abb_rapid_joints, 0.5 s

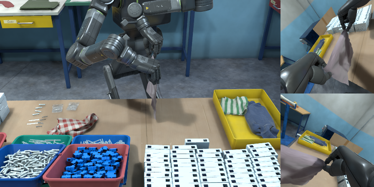R joints 43 38 -19 91 82 -76 -27, 536 -208 220, 6 30 -95, 60 75 28, 0, tips 15 41 125, 19 53 126, 7 45 63, -10 43 56, -22 41 51. L joints 97 -12 -96 104 68 -111 140, 334 -117 219, 4 -1 -100, -89 -45 -3, 0, tips 15 -39 124, 17 -53 125, 6 -45 63, -10 -43 56, -22 -42 51. Torso joints 298. Base. Camera 1429 -704 808, -76 36 -53, 44 90 -1
T_ROB_R: MoveAbsJ [43.4,37.9,-19.0,90.5,81.5,-76.1,-27.4], vmax, fine, tool0;
T_ROB_R: g_MoveTo 0.0;
T_ROB_R: Set_thumb [15.0,40.5,124.7];
T_ROB_R: Set_index [18.6,53.4,126.4];
T_ROB_R: Set_middle [6.6,45.0,62.9];
T_ROB_R: Set_ring [-10.1,43.2,55.8];
T_ROB_R: Set_little [-21.7,41.4,50.9];
T_ROB_L: MoveAbsJ [97.4,-12.5,-96.4,103.6,67.6,-111.0,139.9], vmax, fine, tool0;
T_ROB_L: g_MoveTo 0.0;
T_ROB_L: Set_thumb [15.3,-39.3,123.5];
T_ROB_L: Set_index [16.8,-52.9,124.6];
T_ROB_L: Set_middle [6.1,-44.9,62.6];
T_ROB_L: Set_ring [-9.9,-43.2,55.8];
T_ROB_L: Set_little [-22.0,-42.0,50.9];
Set_torso [297.9];
Set_base [0.0,0.0,0.0];

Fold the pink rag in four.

T_ROB_R: MoveAbsJ [43.3,38.0,-18.9,90.8,81.6,-76.1,-27.2], vmax, fine, tool0;
T_ROB_R: Set_thumb [16.7,56.3,119.3];
T_ROB_R: Set_index [19.4,37.7,120.0];
T_ROB_R: Set_middle [6.6,45.1,62.9];
T_ROB_R: Set_ring [-10.2,43.5,55.6];
T_ROB_R: Set_little [-21.3,41.4,50.9];
T_ROB_L: MoveAbsJ [97.4,-12.6,-96.4,103.6,67.6,-111.1,140.1], vmax, fine, tool0;
T_ROB_L: Set_thumb [16.7,-50.0,119.6];
T_ROB_L: Set_index [18.8,-43.0,120.6];
T_ROB_L: Set_middle [6.1,-44.9,62.4];
T_ROB_L: Set_ring [-10.0,-43.4,55.6];
T_ROB_L: Set_little [-21.3,-41.1,51.4];
Set_base [-0.1,0.1,0.0];
